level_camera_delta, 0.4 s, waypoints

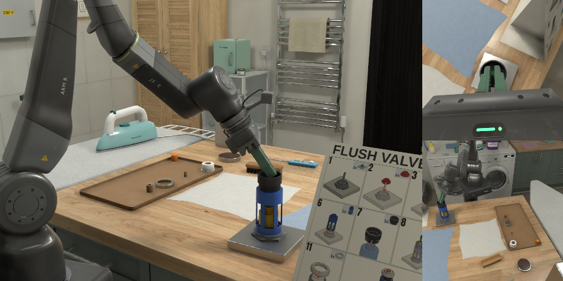R 126 359 1065, 55 83 -5, -10 0 -100, 7. Base. Camera 1395, 0 26 97, 100 1 0

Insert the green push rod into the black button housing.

R500500500500500501510 B500500500
